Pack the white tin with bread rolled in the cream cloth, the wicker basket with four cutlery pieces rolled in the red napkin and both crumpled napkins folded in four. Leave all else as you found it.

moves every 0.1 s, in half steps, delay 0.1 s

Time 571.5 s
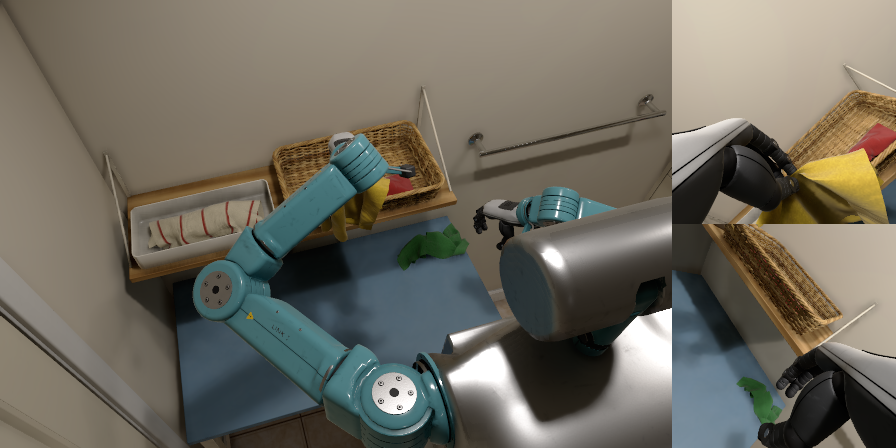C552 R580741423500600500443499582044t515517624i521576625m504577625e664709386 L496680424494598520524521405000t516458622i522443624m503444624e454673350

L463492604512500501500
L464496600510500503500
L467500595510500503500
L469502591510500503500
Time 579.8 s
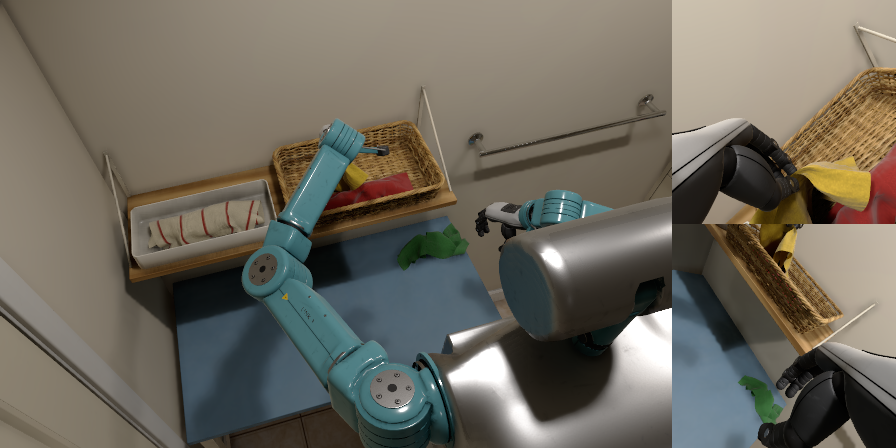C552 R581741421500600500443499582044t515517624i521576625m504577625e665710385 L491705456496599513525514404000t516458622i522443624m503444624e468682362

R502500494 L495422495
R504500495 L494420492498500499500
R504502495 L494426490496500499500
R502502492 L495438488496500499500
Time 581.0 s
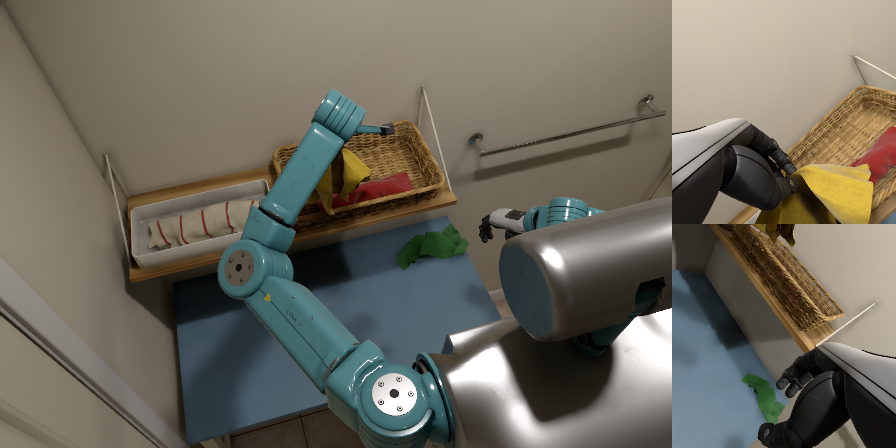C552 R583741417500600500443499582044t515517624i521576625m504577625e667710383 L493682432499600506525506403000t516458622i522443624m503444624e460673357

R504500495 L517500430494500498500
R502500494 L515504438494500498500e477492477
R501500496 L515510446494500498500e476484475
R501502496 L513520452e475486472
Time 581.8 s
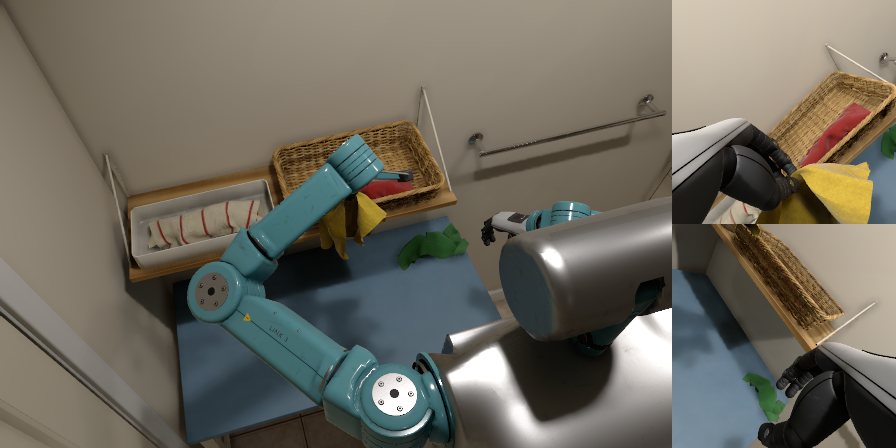C552 R584742415500600500443499582044t515517624i521576625m504577625e669710382 L499690410500600501525501403000t516458622i522443624m503444624e451672347

R501500496 L512540466
R501500496 L510538470498500499500
L507522481
L504508493
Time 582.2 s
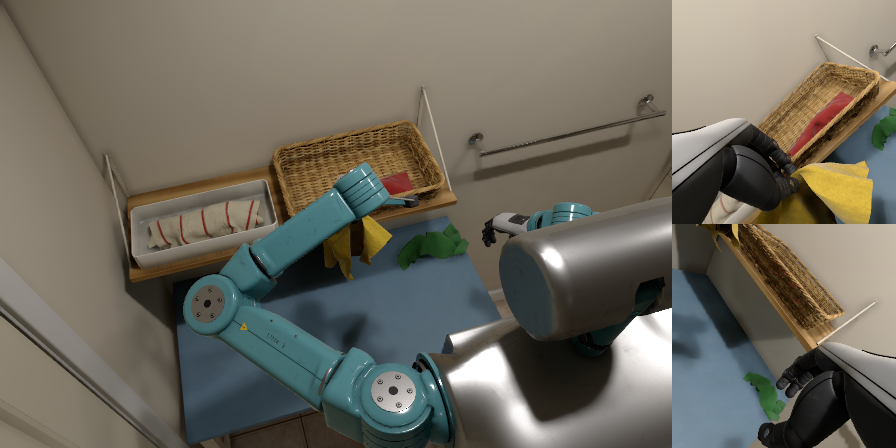C552 R584742415500600500443499582044t515517624i521576625m504577625e669710382 L501697404500600500525500403000t516458622i522443624m503444624e449676344

hold
hold
hold
B504500500
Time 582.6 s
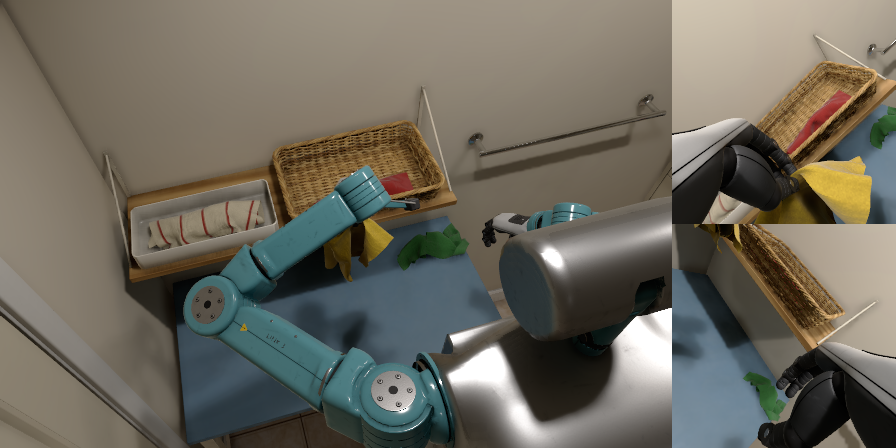C552 R584742415500600500443500582044t515517624i521576625m504577625e669710382 L501697404500600500525500403000t516458622i522443624m503444624e449676344

B517500500
B532500500
B542500500
B541500500
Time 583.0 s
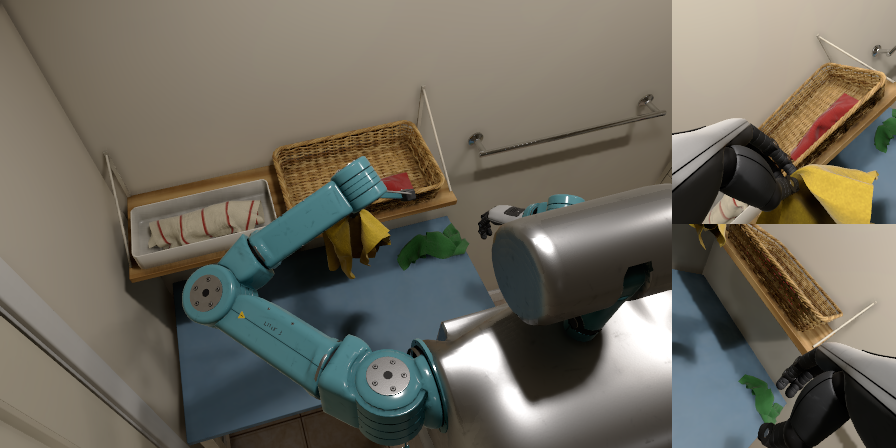C552 R581742426500600501443499582044t515517624i521576625m504577625e666710393 L498697414500600500525500403000t516458622i522443624m503444624e446676355

B531500500
B515500500
hold
hold
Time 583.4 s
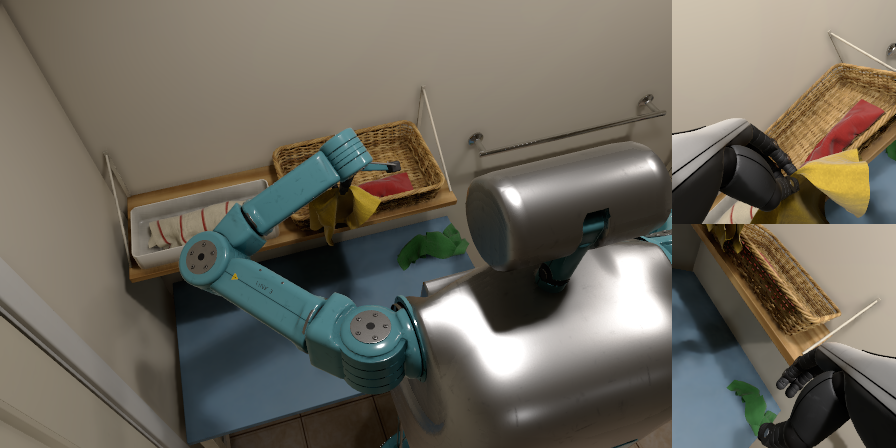C552 R579742435500600500443500582044t515517624i521576625m504577625e663710402 L496697424500600500525500403000t516458622i522443624m503444624e444676364

hold
hold
hold
hold
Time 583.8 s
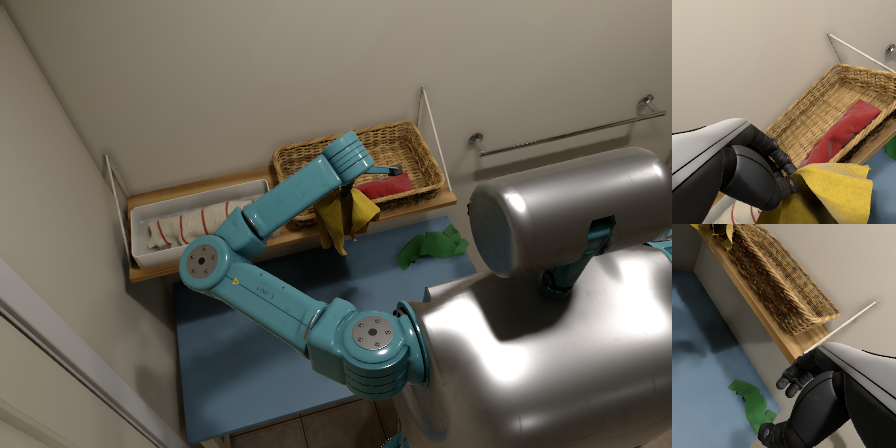C552 R579742434500600500443500582044t515517624i521576625m504577625e663710401 L496697423500600500525500403000t516458622i522443624m503444624e444676363

hold
hold
hold
hold
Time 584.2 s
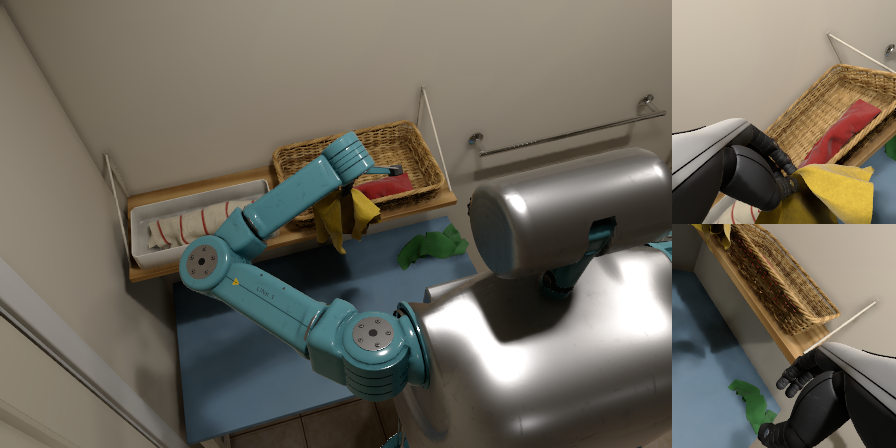C552 R579742434500600500443499582044t515517624i521576625m504577625e663710401 L496697423500600500525500403000t516458622i522443624m503444624e444676363

hold
hold
hold
hold
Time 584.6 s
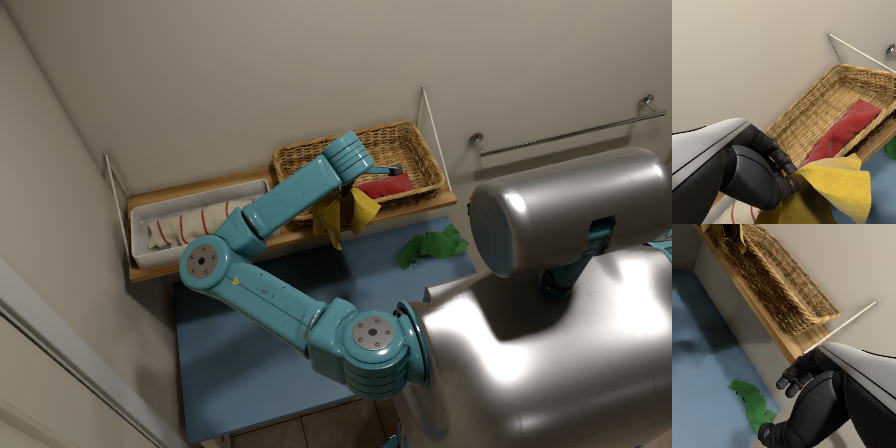C552 R579742434500600500443499582044t515517624i521576625m504577625e663710401 L496697423500600500525500403000t516458622i522443624m503444624e444676363

hold
L497508503505500491500
L494518507507500483500
L491522510508500479500
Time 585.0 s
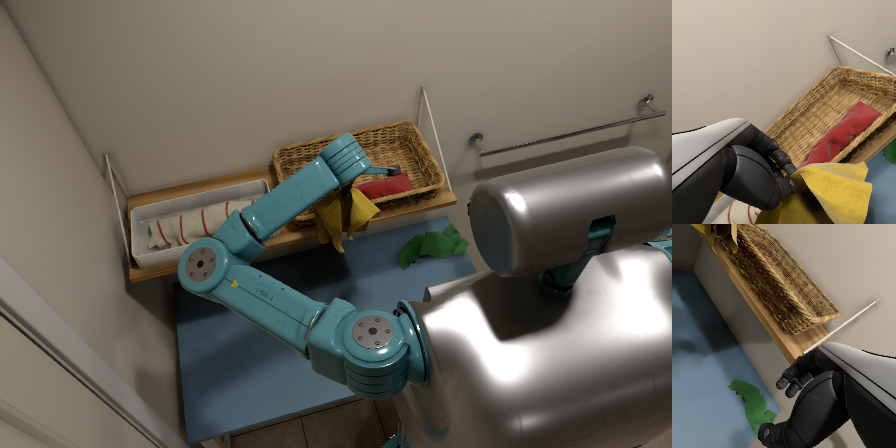C552 R579742434500600500443499582044t515517624i521576625m504577625e663710401 L496699424506600502525501403000t516458622i522443624m503444624e442678360

L490522514507498481500
L491520516509498484500
L491518516508500488500
L493514519505500491500
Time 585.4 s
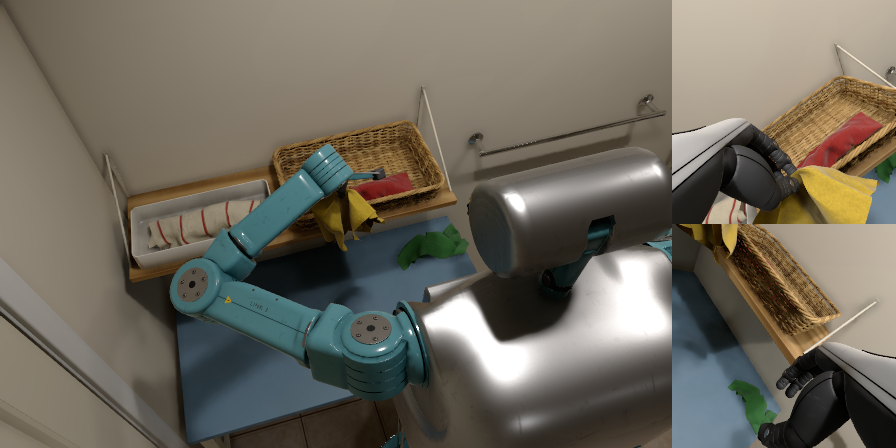C552 R579742434500600500443499582044t515517624i521576625m504577625e663710401 L494703427518598508525503403000t516458622i522443624m503444624e440683354

L489510524504498495500
L490508530503498497500
L488508534505500497500
L487508538
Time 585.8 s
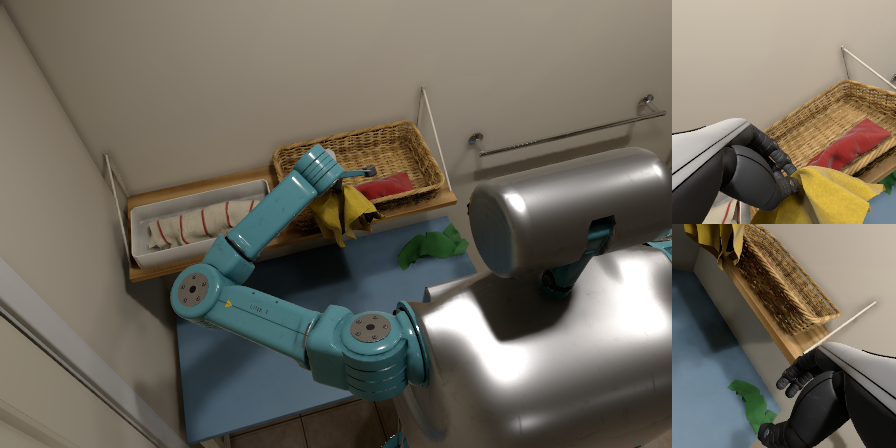C552 R579742434500600500443500582044t515517624i521576625m504577625e663710401 L492705433521597510526505404000t516458622i522443624m503444624e440684355

L486506542504500499500
L485506546504498499500
L483508547504498499500
L485510546504498501500
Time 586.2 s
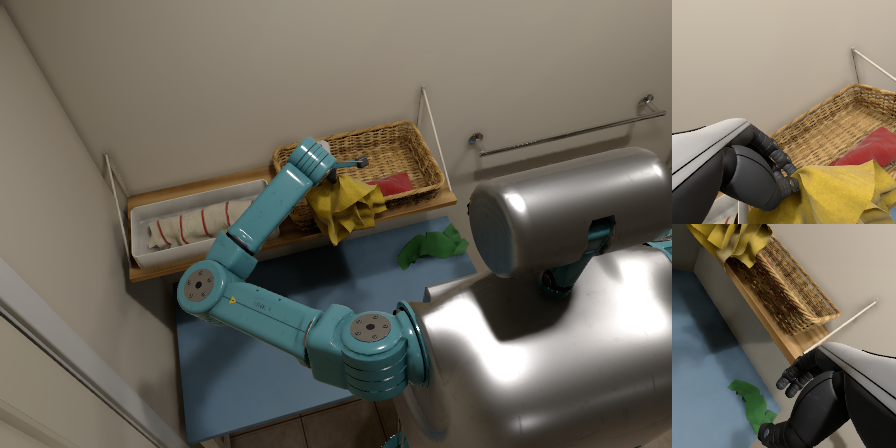C552 R579742434500600500443499582044t515517624i521576625m504577625e663710401 L489706443522597513527507404000t516458622i522443624m503444624e442686358

L486512544504498501500
L488514544505500504500
L488520542
L490524543503498505500
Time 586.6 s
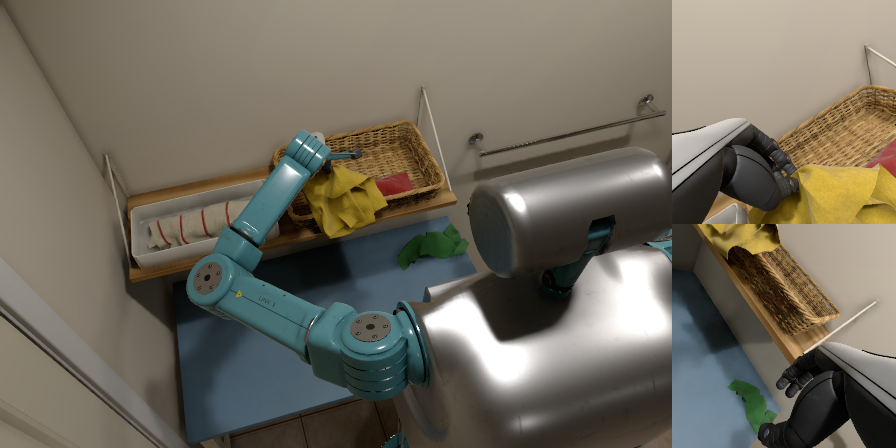C552 R579742434500600500443499582044t515517624i521576625m504577625e663710401 L486709452520597515527510404000t516458622i522443624m503444624e445687362

L488526542504498507500
L490528543504498507500
L490530543502500507500e517502521
L490532543502500509500
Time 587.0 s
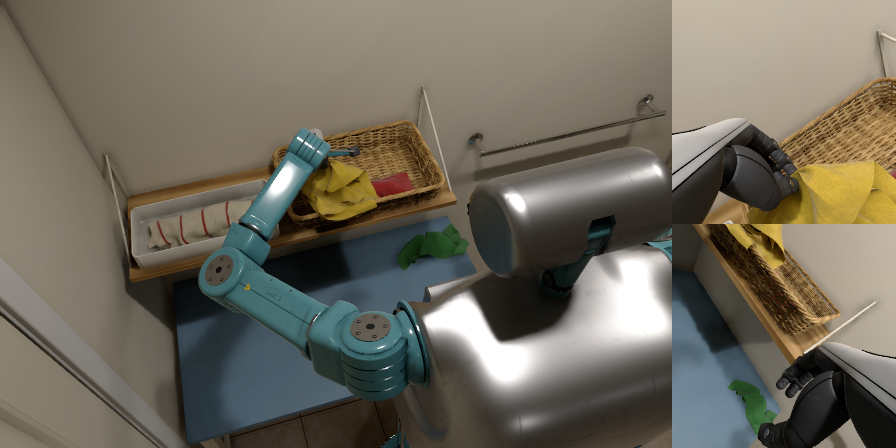C552 R579742434500600500443499582044t515517624i521576625m504577625e663710401 L484715461515597517527512405000t516458622i522443624m503444624e449689366

L490532543504498509500
L490534545504498509500
L490538545501500511500
L491538541501500511500
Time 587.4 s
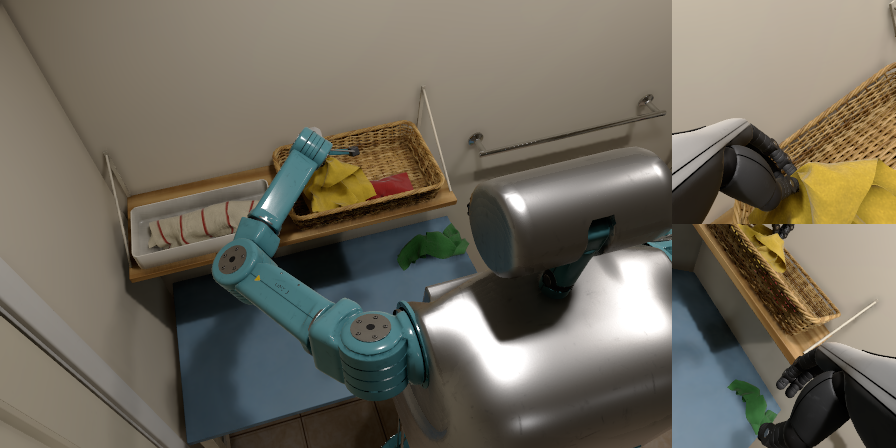C552 R579742434500600500443499582044t515517624i521576625m504577625e663710401 L481723471508598518526515405000t516458622i522443624m503444624e455690372

L492534537501500511500
L493530531500498508500
L494524528500498506500
L496520524500500506500
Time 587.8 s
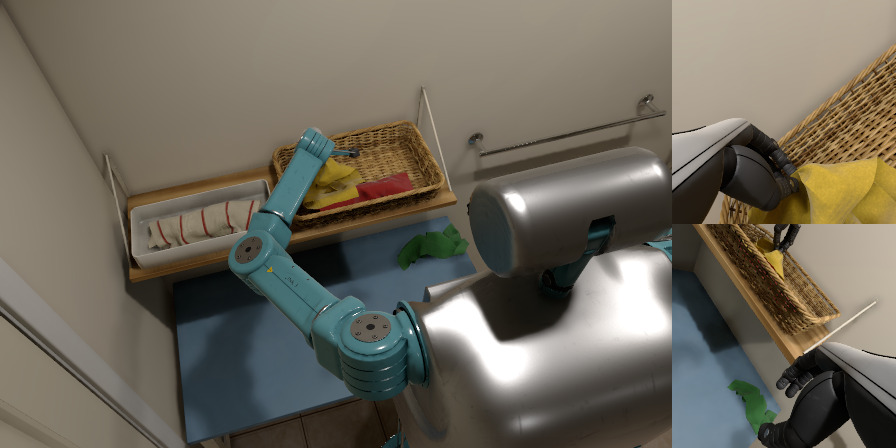C552 R579742434500600500443499582044t515517624i521576625m504577625e663710401 L480729478502598518526517405000t516458622i522443624m503444624e460692377

L497518520500500506500
L497516518498500506500
L496514515499500504500
L498512514499500504500
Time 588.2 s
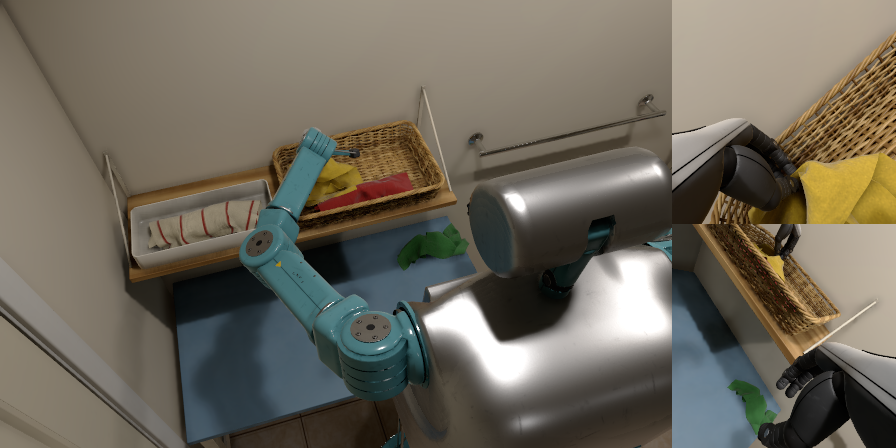C552 R579742434500600500443499582044t515517624i521576625m504577625e663710401 L479733481499598517525517405000t516458622i522443624m503444624e464692380

L497512512501500504500
L499510510501500504500
L498510508
Lt504469483
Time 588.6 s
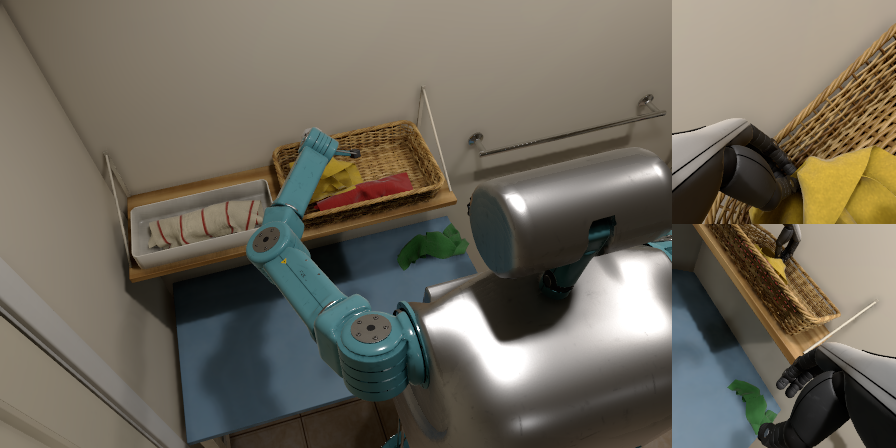C552 R579742434500600500443499582044t515517624i521576625m504577625e663710401 L478735483496598518525518405000t516458622i522443624m503445624e467692381

hold
L499502502
hold
L500500500498500499500i498523489
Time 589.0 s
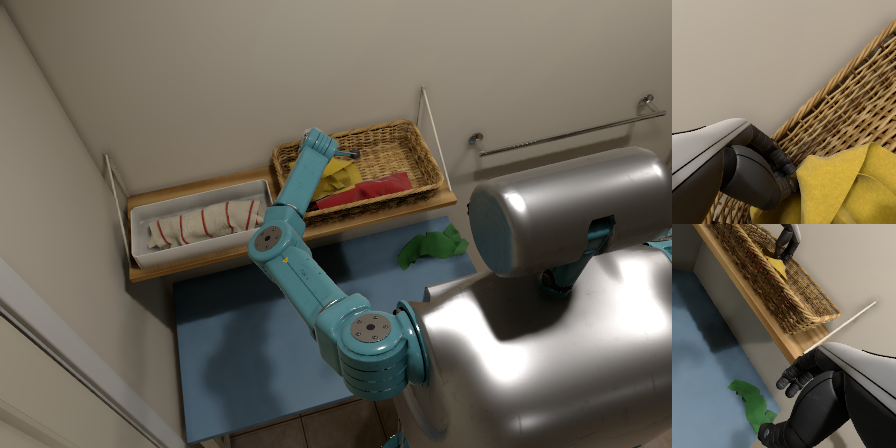C552 R579742434500600500443500582044t515517624i521576625m504577625e663710401 L478735484496598517525518405000t516458622i522443624m503444624e467692381

hold
hold
L504490495501500498500m502510495
L506480487502500494500
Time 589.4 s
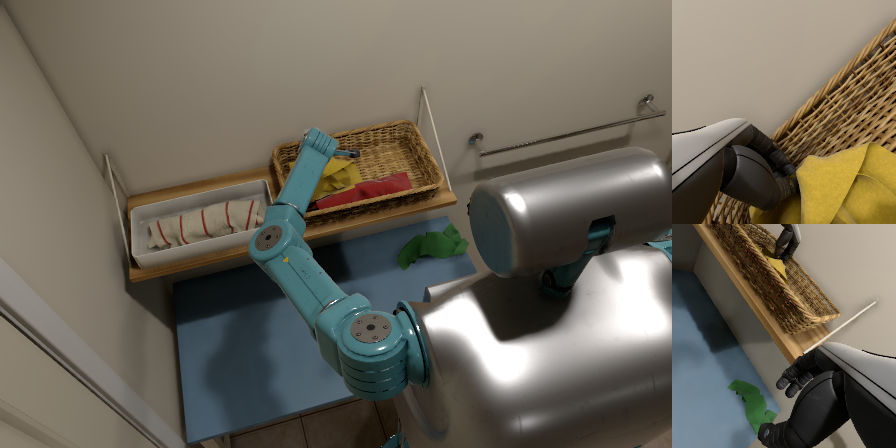C552 R579742434500600500443500582044t515517624i521576625m504577625e663710401 L479735484496599517525517405000t516458622i521443625m504444624e467692381

L505474483502500492500
L503472482502500492500m500511495
L505468483502500494500
L505468483502500492500
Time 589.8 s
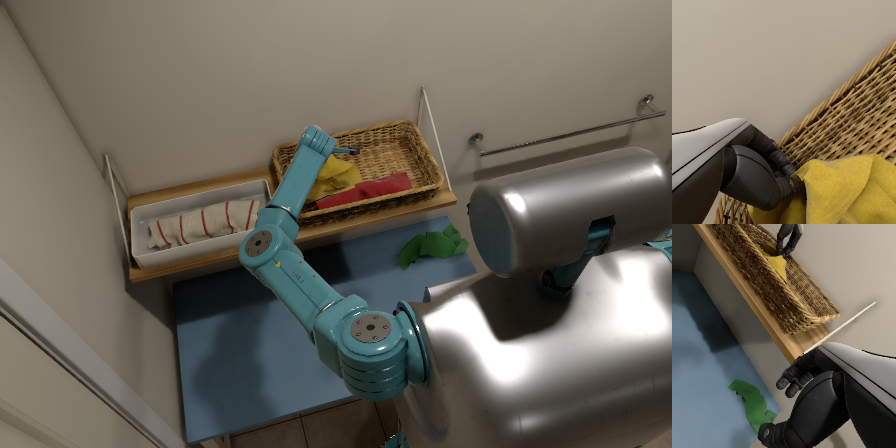C552 R579742434500600500443499582044t515517624i521576625m504577625e663710401 L480729480501598518525517405000t516458623i521443625m505445624e462691378

L505464481502500492500e477486487
L504460478501500490500
L504452478501500490500
L506448479501500490500
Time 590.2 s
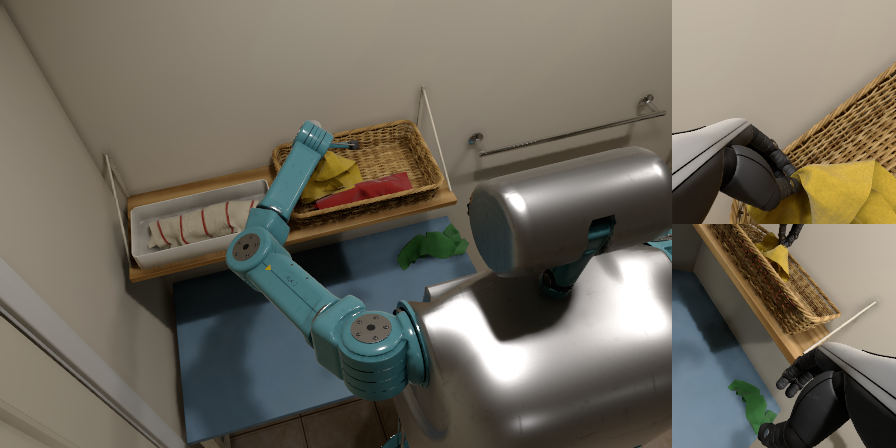C552 R579742434500600500443499582044t515517624i521576625m504577625e664710401 L481720476508598520527517405000t516458623i521443625m505445624e457689375

L506444479501500490500
L504440478501500488500
L505438474499500487500
L506436472499500487500
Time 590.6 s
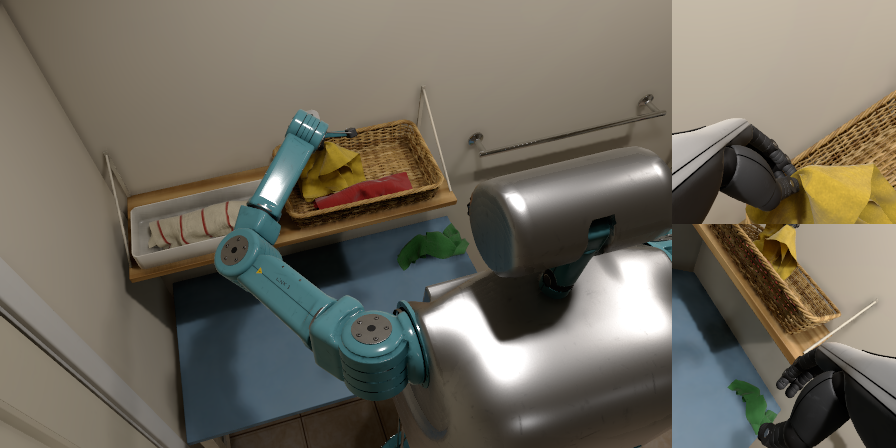C552 R579742434500600500443500582044t515517624i521576625m504577625e664710401 L482708471516597520528515405000t516458623i521443625m505445624e454685373

L507434469499502489500
L508434465498502491500
L509430461498502491500e482468489
L510426457496502491500e482464489
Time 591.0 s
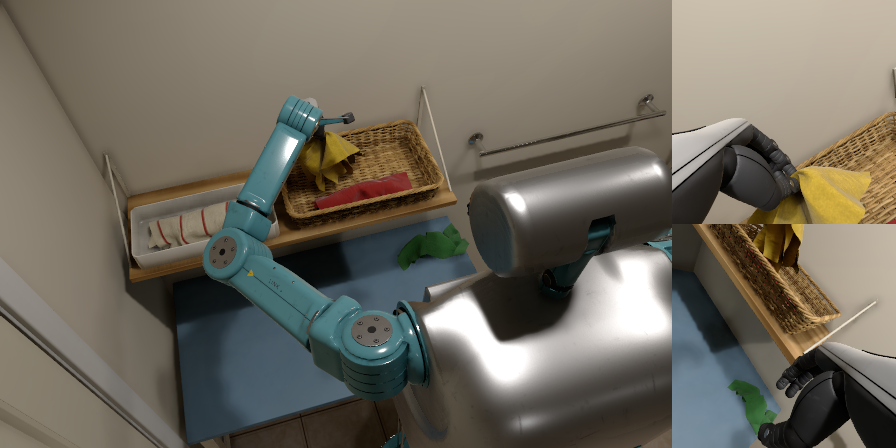C552 R579742434500600500443499582044t515517624i521576625m504577625e663710401 L484694463523595520528513405000t516458623i521443625m505445624e450680370

L509430453496500493500
L513442447495502495500
L514462442495502496500
L516480436495502496500
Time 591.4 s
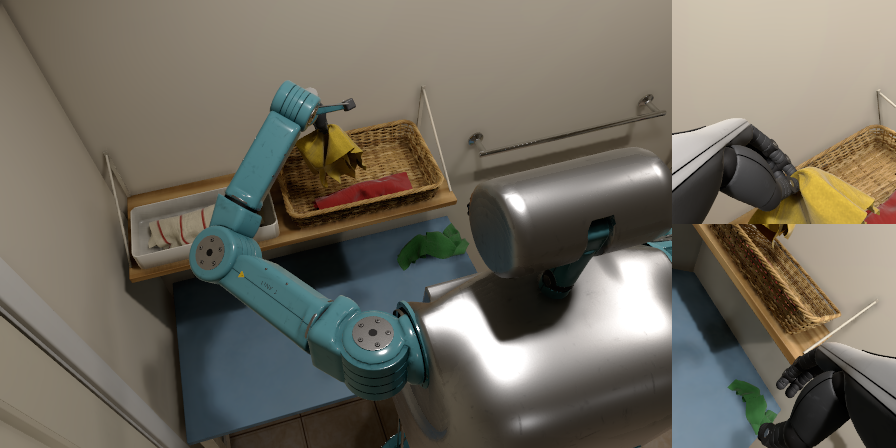C552 R579742434500600500443500582044t515517624i521576625m504577625e663710401 L487681452527595517527509404000t516458623i521443625m505445624e446675367

L520494429
L522500421496502499500
L523500417494502498500
L524500420
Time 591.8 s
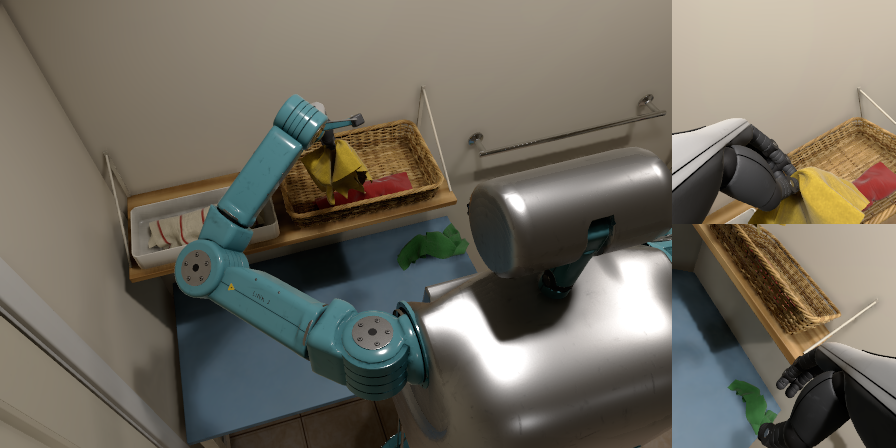C552 R579742434500600500443500582044t515517624i521576625m504577625e663710401 L491680436528595514527506404000t516458623i521443625m505445624e442675360

L522502429496500499500
L519502441496502499500e488488476
L514504456494502498500
L509508469
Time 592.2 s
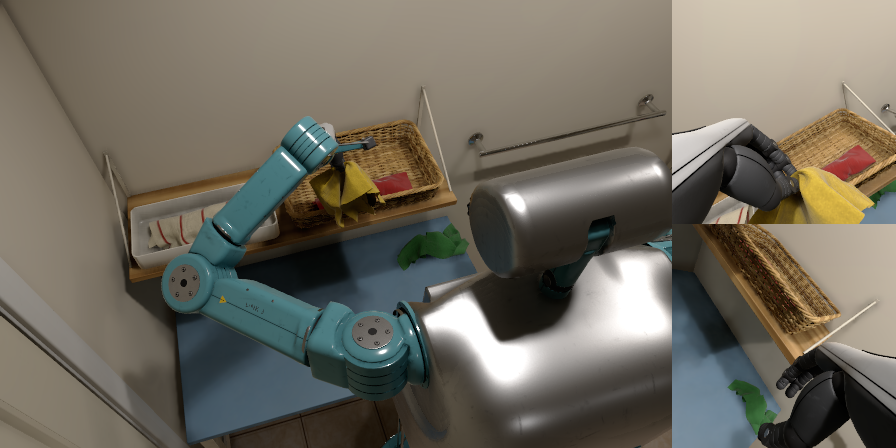C552 R579742434500600500443499582044t515517624i521576625m504577625e663710401 L496681422529595511526504404000t516458623i521443625m505445624e438674354

L506520477496502499500
L505530481496504499500
L505542483
L504550485498504499500
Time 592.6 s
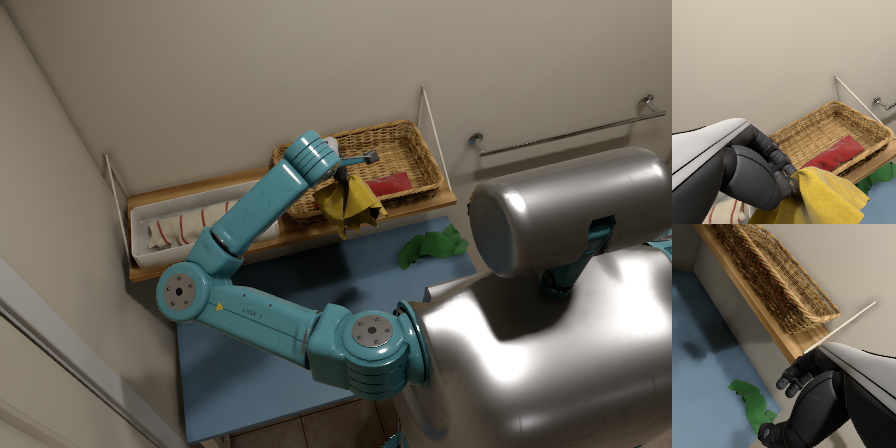C552 R579742434500600500443500582044t515517624i521576625m504577625e663710401 L497687418530595509525502403000t516458623i521443625m505445624e437677350

L501556488
L501560490498504499500
L502562492
L502562494498504499500
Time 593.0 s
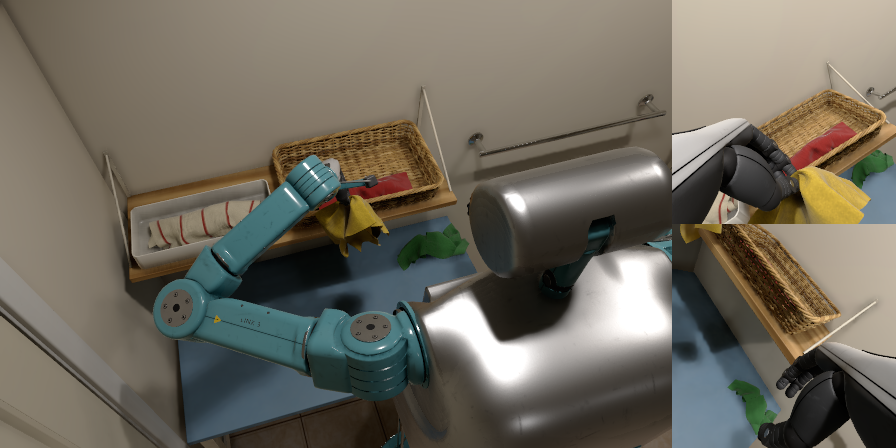C552 R579742434500600500443499582044t515517624i521576625m504577625e663710401 L497699416530595507522501403000t516458623i521443625m505445624e436682345

L501562496
L501558498500504500500
L501536498
L501514498
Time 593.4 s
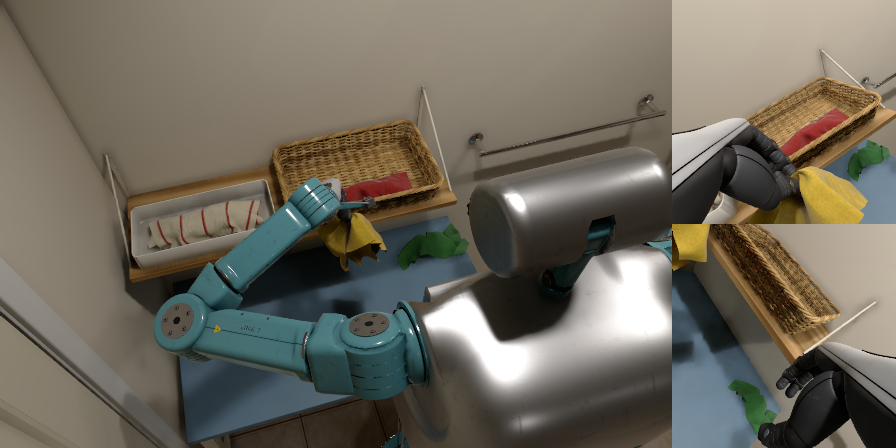C552 R579742434500600500443500582044t515517624i521576625m504577625e663710401 L497710415530595506520500402000t516458623i521443625m505445624e435686340

hold
L500500500
hold
B495500500
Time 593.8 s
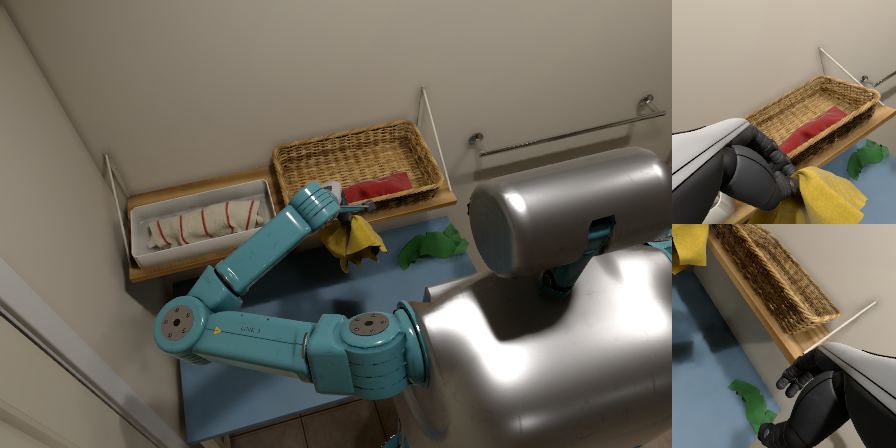C552 R579742434500600500443499582044t515517624i521576625m504577625e663710401 L497711415530595506520500402000t516458623i521443625m505445624e435686340

B483500500
B468500500
B458500500
B458500501
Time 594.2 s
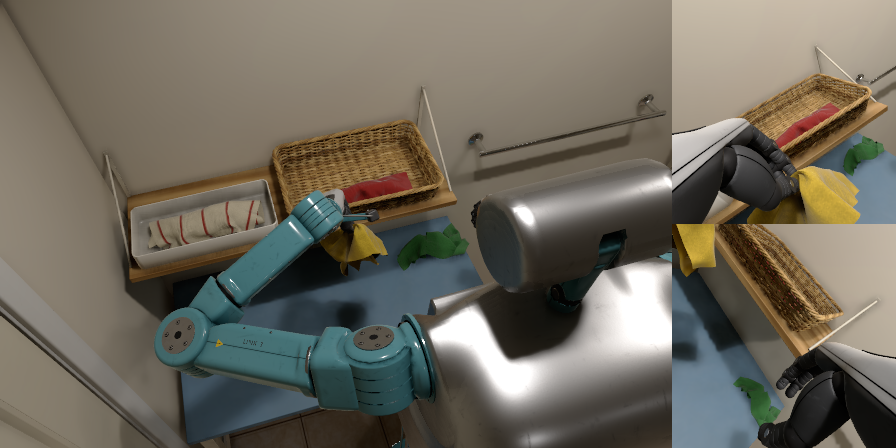C552 R582742423500600500443500582044t515517624i521576625m504577625e667710390 L500711404530595506520500402000t516458623i521443625m505445624e438686329

B469500501
B486500500
hold
hold
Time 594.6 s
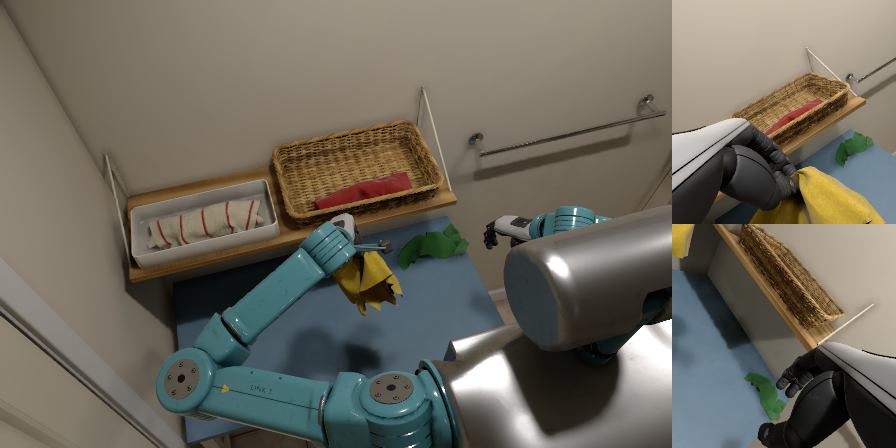C552 R584742414500600501443499582044t515517624i521576625m504577625e669710381 L503711395530595507520501402000t516458623i521443625m505445624e441686320

hold
hold
hold
hold
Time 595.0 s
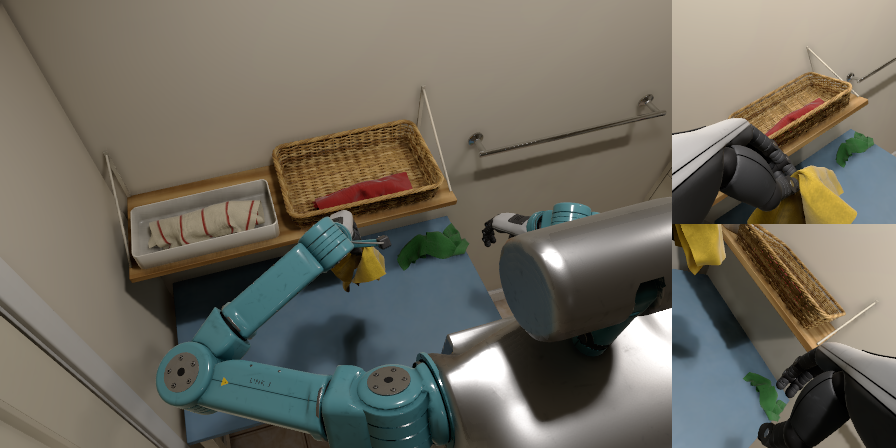C552 R584742414500600501443499582044t515517624i521576625m504577625e669710382 L503710395530595507520500402000t516458623i521443625m505445624e440686321

hold
hold
R501504498 L501504498
R501514498e497522495 L501514498e502522501
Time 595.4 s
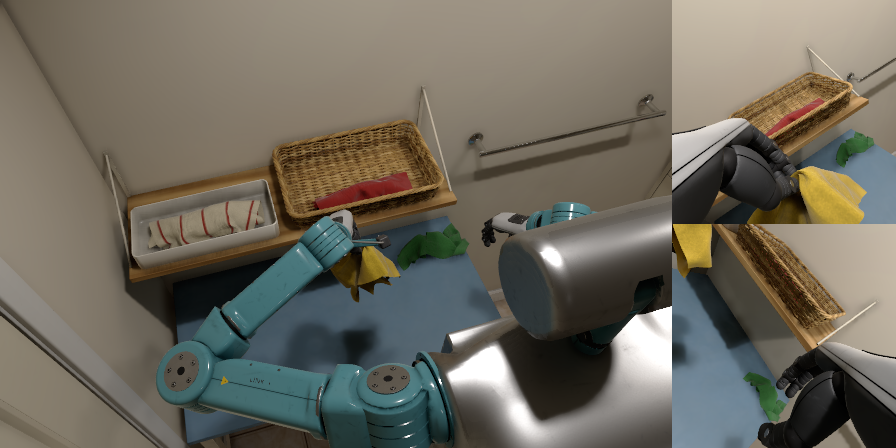C552 R584742415500600500443499582044t515517624i521576625m504577625e669710382 L502711396530595506520500402000t516458623i521443625m505445624e441686321

R500526500e495538495 L500526500e503538503
R499536502e495548496 L499534502e503548505
R499542502e497550497 L499540502e501550502
R500548500e497554495 L500550500e502556501
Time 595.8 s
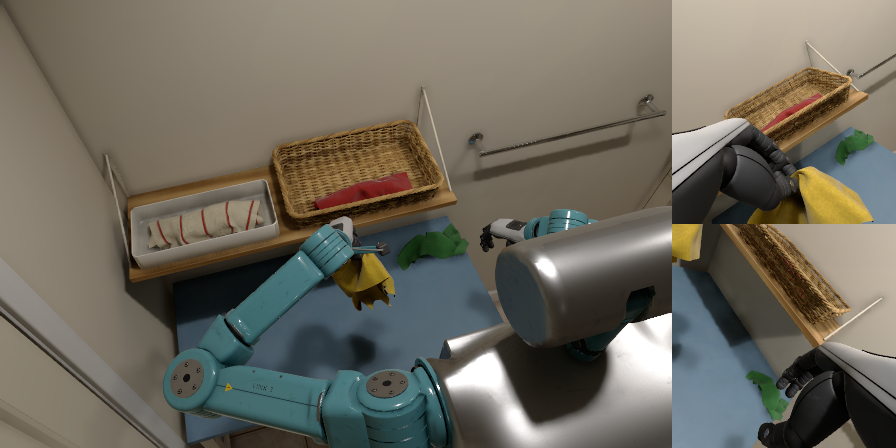C552 R584751415500600500443500582044t515517624i521576625m504577625e668719381 L502719396530595506520500402000t516458623i521443625m505445624e441695321

R501552498e498556493 L500554500e502556499
R500552500e498554493 L500552500e502554501
R500546500e499550498 L500546500e501550502
R500544500e498548499 L500542500e501550502
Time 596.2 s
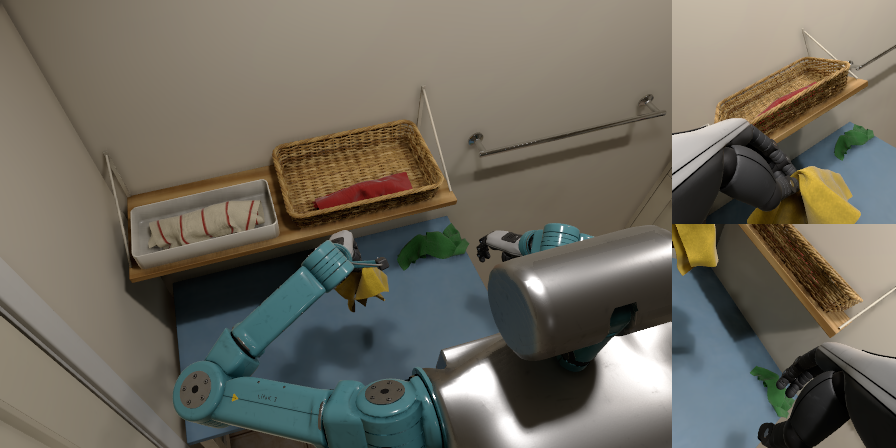C552 R584760415500600500443499582044t515517624i521576625m504577625e668730380 L502729396530595506520500402000t516458623i521443625m505445624e441707321

R500544500e498548499 L500544500e501548502
R500542500e498548499 L500542500e501546504
R500542500e498548499 L500542500e499546504
R500544500e498550499 L500544500e501548504
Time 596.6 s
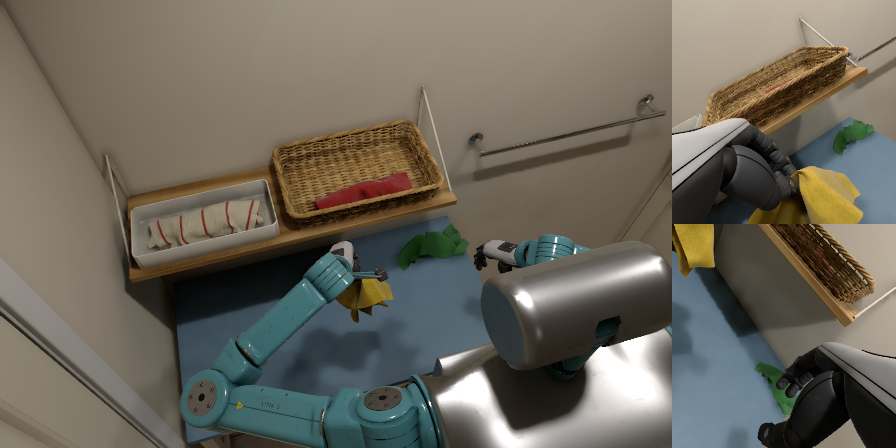C552 R584769415500600500443500582044t515517624i521576625m504577625e667740379 L502738396530595506520500402000t516458623i521443625m505445624e441717322

R500546500e498550499 L500546500e501550502
R500544500e498548501 L500544500e501548504
R500542500e498548501 L500542500e499548504
R500544500e498550499 L500544500e499548504
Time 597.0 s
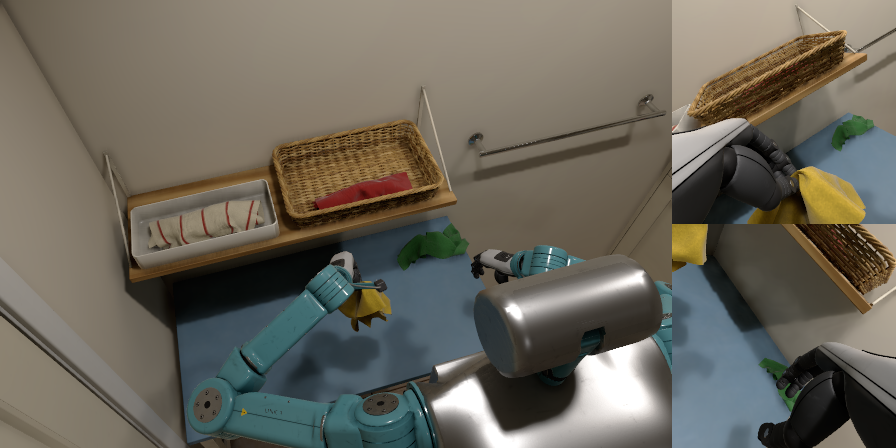C552 R584779415500600500443499582044t515517624i521576625m504577625e667751379 L502747396530595506520500402000t516458623i521443625m505445624e441727322

R500546500e498550499 L500546500e499548504
R500544500e498550501 L500544500e499548504
R500542500e498550501 L500542500e498548506
R500544500e498550501 L500542500e500548506
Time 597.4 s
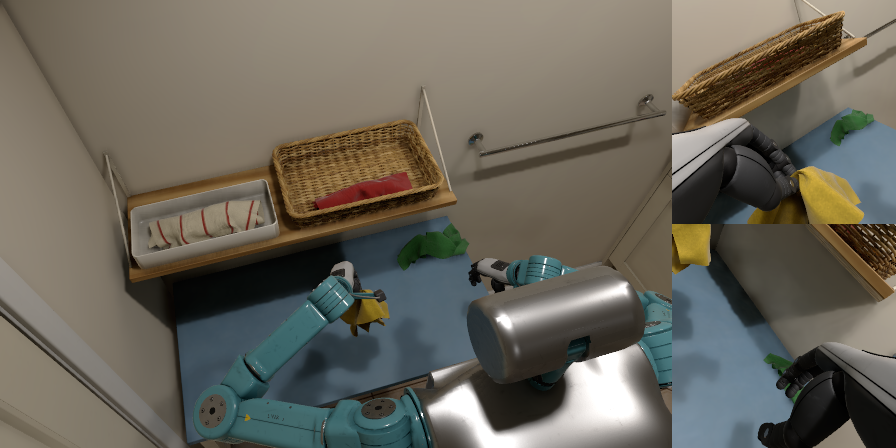C552 R584788415500600500443499582044t515517624i521576625m504577625e667761379 L502757396530595506520500402000t516458623i521443625m505445624e441738323

R500544500e498550501 L500544500e498548506
R500544500e498550501 L500544500e498550506
R500544500e496552501 L500544500e498550506
R500544500e496552501 L500544500e500550506
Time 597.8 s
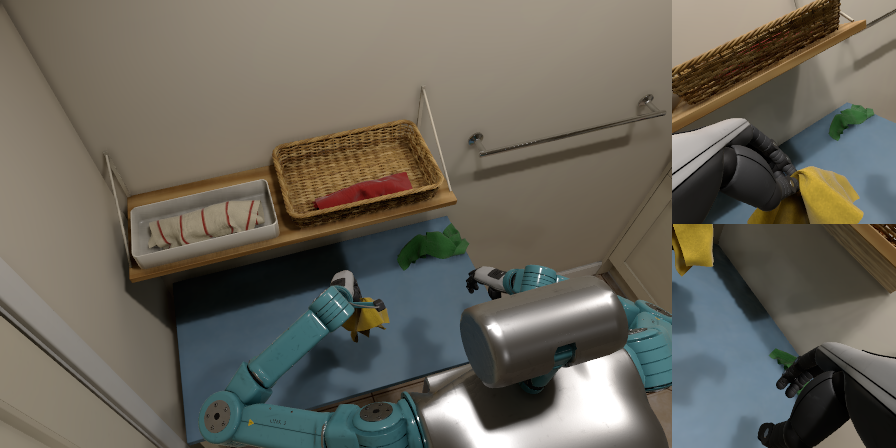C552 R584797415500600500443500582044t515517624i521576625m504577625e666772380 L502766396530595506520500402000t516458623i521443625m505445624e441748324

R500538500e495550503 L500540500e500548508
R500530500e494548507 L500530500e499544512
R500520500e495536505 L500520500e499532510
R500510500e496520501 Le501518504
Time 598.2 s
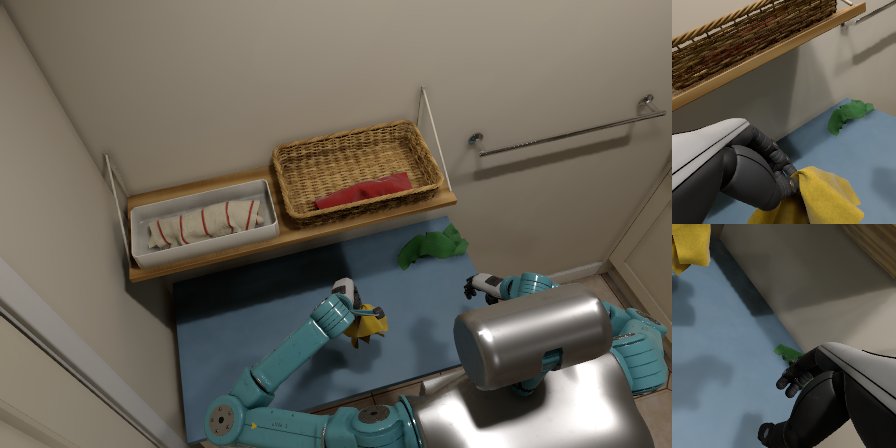C552 R584804415500600500443500582044t515517624i521576625m504577625e665782381 L502773396530595506520500402000t516458623i521443625m505445624e441757326

hold
hold
hold
L500502500
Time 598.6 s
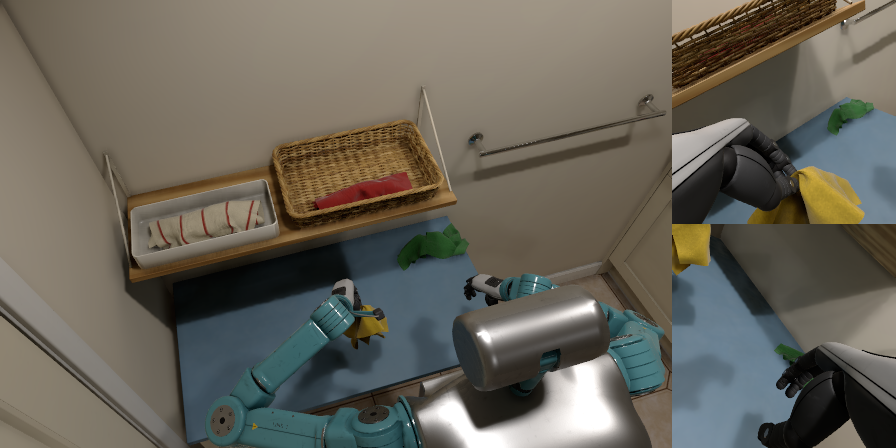C552 R584804415500600500443499582044t515517624i521576625m504577625e665783380 L502773396530595506520500402000t516458623i521443625m505445624e441758326

hold
hold
hold
hold
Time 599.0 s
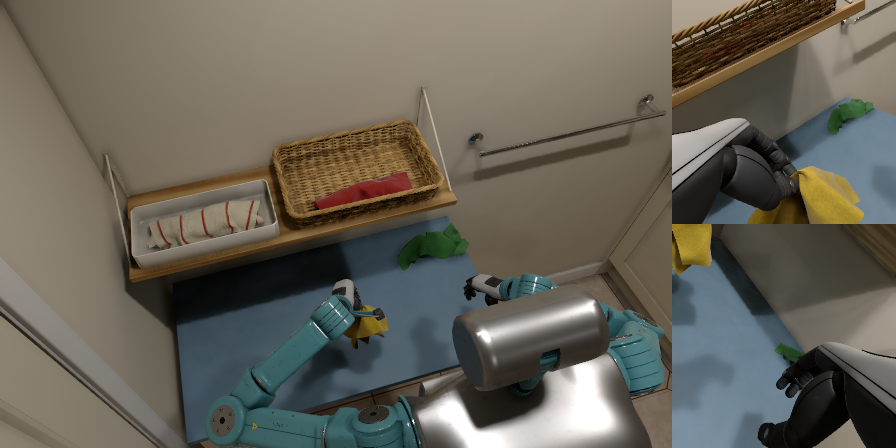C552 R584804415500600500443499582044t515517624i521576625m504577625e665783380 L502773396530595506520500402000t516458623i521443625m505445624e441758326

hold
hold
R495494503496500507500 L500496500
R491488504492500514500 L500490500
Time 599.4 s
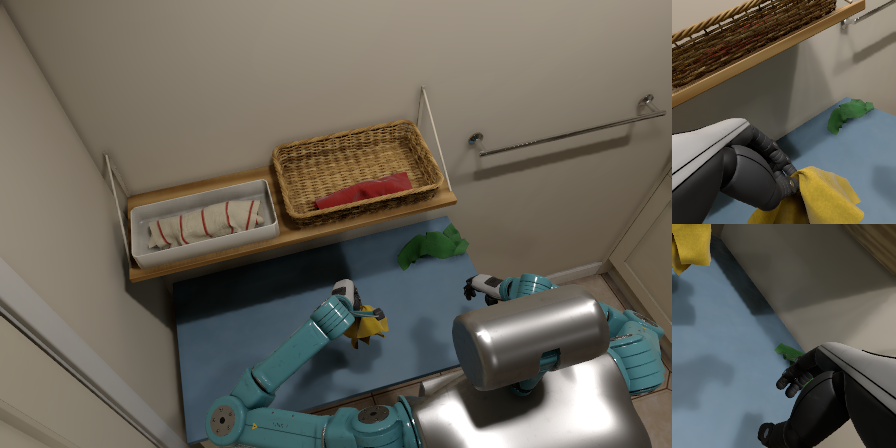C552 R583804415498600499443499582044t515517624i521576625m504577625e665783380 L502773396530595506520500402000t516458623i521443625m505445624e441758326

R488486505489502516500 L499486502
R488486505489502518500m500499500 L499486502
R486484506488502520500 L498486499
R486484506488500520500 L498484499
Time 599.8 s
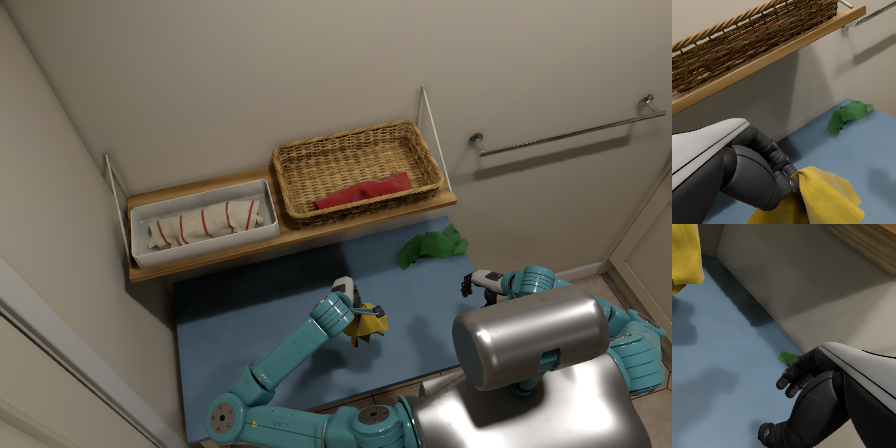C552 R580801416485599491444499583044t515517624i521576625m504576625e666782380 L502770396530595506520500402000t516458623i521443625m505445624e441756327

R485482508486500521500 L500484500
R485482508485502523500 L499484502
R483482508485502525500 L499480502
R481480507484502527500i500499500 L498478499
